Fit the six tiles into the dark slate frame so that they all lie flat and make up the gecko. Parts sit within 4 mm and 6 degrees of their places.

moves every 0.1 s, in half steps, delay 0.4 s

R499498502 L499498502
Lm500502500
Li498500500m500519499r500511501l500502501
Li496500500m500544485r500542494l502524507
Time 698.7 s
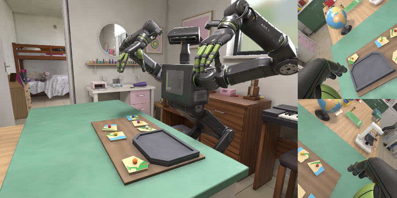C512 R482510449501600501415501448096t515488623i521606624m504606625r487607622l472604602e466479528 L551508393500600500585500552096t515512623i521394624m504394625r487393622l472396602e635499416

Li495500500m502555462r502563467l506554496
Lm502541456r503551448l507561468
Li498500500m502517469r502523457l505538455
Ll501511465
Lm500501494l500500486
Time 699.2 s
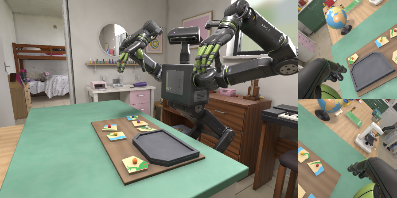C512 R482510449501600501415501448096t515488623i521606624m504606625r487607622l472604602e466479528 L551508393500600500585500552086t515512623i518395624m504428617r487423620l473411608e635499416

Lt500499500i500501500m500500496r500499495l500499494
R490500516e497492518 L493498502t500488501i500511501
R475500539e488484545 L486498505t500486501i500512501
R462498565e475492566 L481496508t500485501i500515501
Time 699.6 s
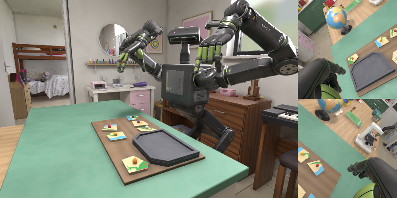C512 R482510449501600501415501448096t515488623i521606624m504606625r487607622l472604602e466479528 L551508393500600500585500552072t515512623i515395624m506456578r490461571l478462564e635499416

R452498581e465504578 L475496508t500487500i500514500
R446500587 L473498509t500487500i500513500
R446500589 L473498507t500487500i500512500
R448500590 L474500506t500489500i500512500
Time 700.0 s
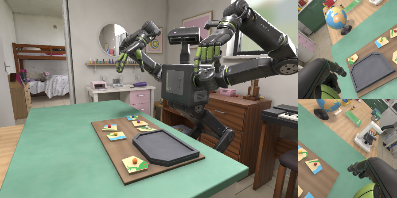C512 R479510454500600501415501448096t515488623i521606624m504606625r487607622l472604602e463477537 L549508393500600500585500552054t515500624i516406625m506456575r490460566l478461560e634497415

R448498590 L473498507t500491500i500511500
R446498589 L475498508t500491500i500505500
R446500589 L473498507t500498500i499504500
R455500577 L475498508t500497500
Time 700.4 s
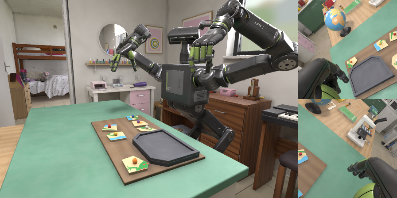C512 R467511474501600500415501448096t515488623i521606624m504606625r487607622l472604602e455481558 L543508394500600500585500552030t515484624i516423625m506456575r490460566l478461560e631493415

R464500559 L482498506t500497499i500505499m500500499l501500499
R478498536 L491498504t501487497i502513497m500500497r500500497l501500497
R492498514 Lt500496499i500504499m500500499r500500499l500500499
L498500499t501493498i501507498m500500498r500500498l500500499
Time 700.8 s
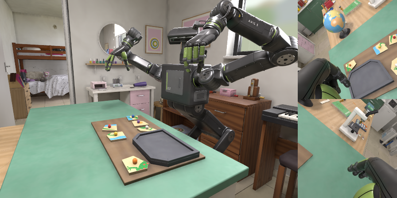C512 R455511493501600500415501448096t515488623i521606624m504606625r487607622l472604602e453488577 L538508396500600500585500552018t515476625i515431625m506456575r490460566l478461560e628488415

Lt499506502i498492502m500500502r500500502l500500502
Li499493502
L499498502
hold
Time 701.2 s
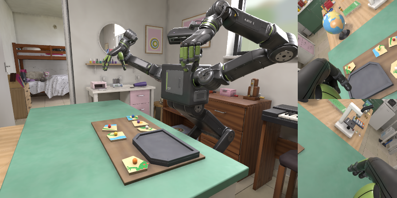C512 R452510499501600500415501448096t515488623i521606624m504606625r487607622l472604602e453490582 L536508396500600500585500552006t516469623i516439624m506456572r490460565l479461558e628487415

R498498501 L499496504
hold
hold
hold
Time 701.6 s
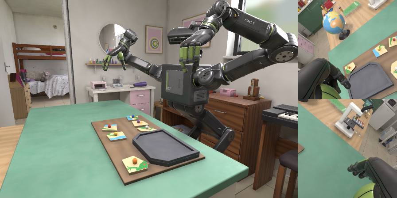C512 R452510499500600501415501448096t515488623i521606624m504606625r487607622l472604602e453490582 L536508396500600500585500552014t515474625i515433626m506456574r490460566l479461560e628487415

L500498500
L502502494502498501500
L504508486505494503500
L504514478509490506500e504532485
L503520472513488507500e502544478
L503530466516484508500e500552475
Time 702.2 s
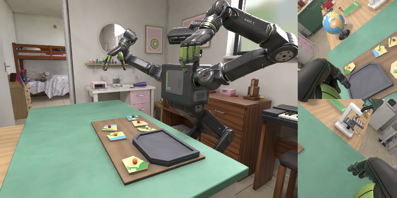C512 R451510499500600501415501448096t515488623i521606624m504606625r487607622l472604602e453490582 L536508396500600500585500553015t515474625i515433626m506456574r490460566l479461560e628487415

R499498502 L499538463518482509500e497558472
L491548463520482509500e490566468
L480556464525482508500e480574464
L467566469525484507500e467576460
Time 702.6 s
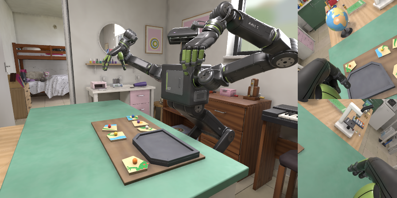C512 R451510499501600501415501448096t515488623i521606624m504606625r487607622l472604602e454490581 L537512391494599509581499559015t515474625i515433626m506456574r490460566l479461560e628496410

L452570477524486504500e455572459
L437572490525488500500e440574460
Re501498498 L421572502521490497500e424568459
L407568515516494494500e415554463
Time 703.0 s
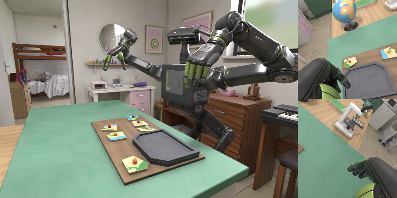C512 R452510499500600501415501448096t515488623i521606624m504606625r487607622l472604602e454490582 L534524383485596525572493569015t515474625i515433626m506456574r490460566l479461560e624512402

L397558529512496493500e403540468
L392552542507498489500e395530475
L391542552499500487500e389516481
L394530557493502488500e387502489
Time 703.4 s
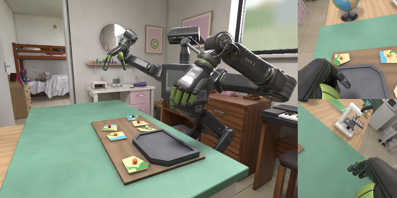C512 R451510499500600501415501448096t515488623i521606624m504606625r487607622l472604602e454490582 L518541382483590540566480573015t515474625i515433626m506456574r490460566l479461560e607527394

L397520562487502488500e387494497
L405510562482500491500e391478505
L416502559477500492500e400466511
Re503494503 L426494555475500493500e409462518
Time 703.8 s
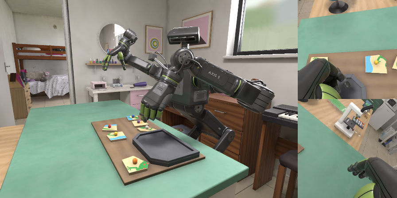C512 R451510499500600501415501448096t515488623i521606624m504606625r487607622l472604602e454490582 L494552392491590543564472572015t515474625i515433626m506456574r490460566l479461560e582531389

L435490549472500495500e416462521
L446486542472500497500e432460524
L456486534475500500500e442462524
L466484528477500500500e453468523
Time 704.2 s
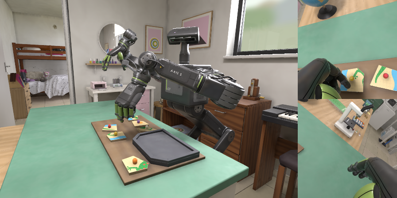C512 R451510499501600501415501448096t515488623i521606624m504606625r487607622l472604602e454490582 L474554404499596529562478575015t515474625i515433626m506456574r490460566l479461560e560524392

L474484522481500501500e464472520
L482488514485500502500e476480514
L490492508491500502500e487486509
Le493496504
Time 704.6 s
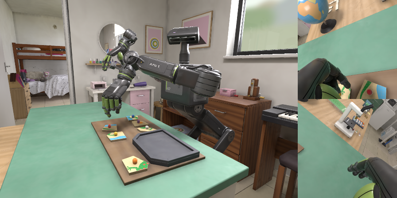C512 R451511499501600501415501448096t515488623i521606624m504606625r487607622l472604602e454490582 L462552412501600510562492578015t515474625i515433626m506456574r490460566l479461560e546516397

hold
hold
L502500501
hold
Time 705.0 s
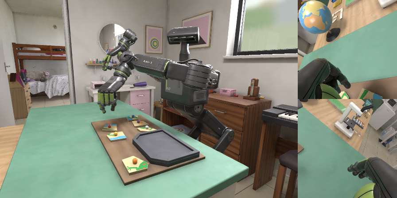C512 R451511499501600501415501448096t515488623i521606624m504606625r487607622l472604602e454490582 L458550414500600500562500578015t515474625i515433626m506456574r490460566l479461560e543513399

hold
hold
R502498501 L504498499
hold
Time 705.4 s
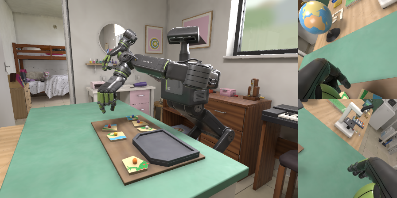C512 R451510499501600501415501448096t515488623i521606624m504606625r487607622l472604602e454489582 L458550414500600500562500578015t515474625i515433626m506456574r490460566l479461560e543513399

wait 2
L502512501
L502528501498498499500
L503542503
L503546505
L504540501
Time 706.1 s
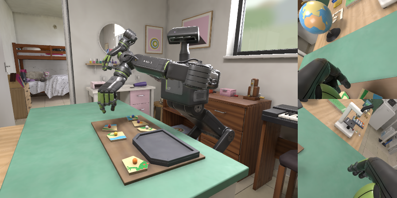C512 R451510499501600501415501448096t515488623i521606624m504606625r487607622l472604602e454489582 L459550414500600500562500578015t515474625i515433626m506456574r490460566l479461560e543514399

L504528501
L501514502
hold
L502498501
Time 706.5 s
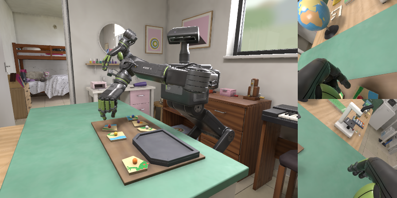C512 R451510499501600501415501448096t515488623i521606624m504606625r487607622l472604602e454489582 L459560414500600500561500579015t515474625i515433626m506456574r490460566l479461560e543519398

hold
L502500501t500493500i500506500
L502510501
L502518501t500494500i500506500e500504500
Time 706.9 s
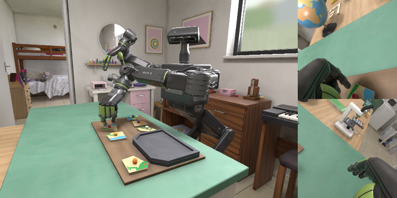C512 R451510499501600501415501448096t515488623i521606624m504606625r487607622l472604602e454489582 L459563414500600500562500579015t515474625i515433626m506456574r490460566l479461560e543520398

L502516501t500494500i500506500e502504499
L502508501499500502500t500495500i501506500e500504500
L502504501t500500499i501507500e500502500
Lt501496498i501505498r500500499l500500499
Lt501493498i501507497m500500497r500500497l501500497
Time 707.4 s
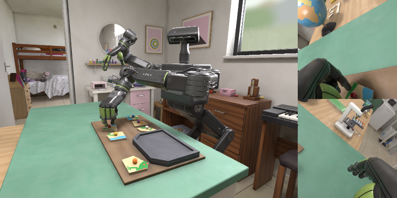C512 R451510499501600501415501448096t515488623i521606624m504606625r487607622l472604602e454489582 L459566414500600500562500579005t515467625i515439626m506456574r490460566l479461560e543521398

Lt501491498i501505498
Lt501491498i501506498m500500497r500500497l501500497
Lt501492498m500500497r500500497l500500497
L502496501m500500497r500500497
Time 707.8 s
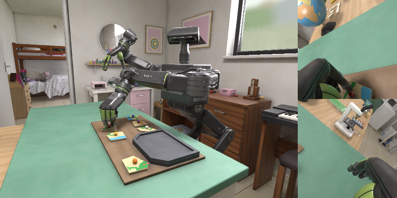C512 R451510499501600501415501448096t515488623i521606624m504606625r487607622l472604602e454489582 L459567414499600499561501579003t515467624i516443626m506456574r490460566l478461559e543521398

L504484499
L510472494500504500500m500500497r500499498l500499499
L528462480500516500500
L549462461500528500500
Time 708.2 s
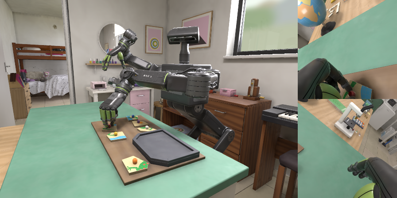C512 R451510499501600501415501448096t515488623i521606624m504606625r487607622l472604602e454489582 L459567414500600499561501579002t515465624i516442626m506456570r490460562l479461555e543521398

L573476443500542500500
L590490431500552500500
L595496428500556500500e644508478
L593498427499556502500e638504493
